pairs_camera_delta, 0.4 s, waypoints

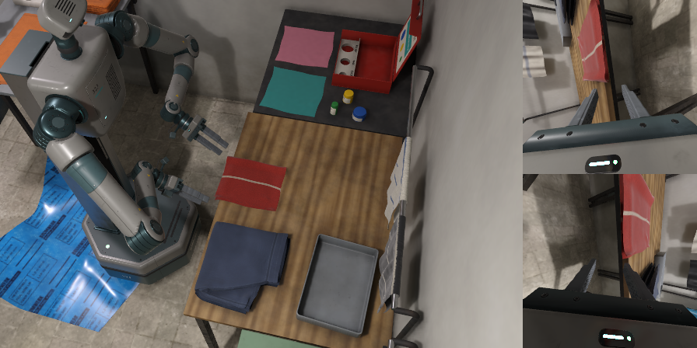R -235 103 1907, 82 42 39, 48 -14 -86, 66. L -164 -107 2006, 80 58 18, -46 39 80, 57. Base. Camera 2436, -2 -54 -84

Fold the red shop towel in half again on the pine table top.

R: position x=+18 y=-9 z=+2 rotation rx=-13.9 ry=+12.6 rz=-24.1 grip=-4 | L: position x=-8 y=+31 z=+2 rotation rx=-4.8 ry=+18.5 rz=-12.0 grip=+3 | base forward=+0 left=+0 turn_left=+0.0
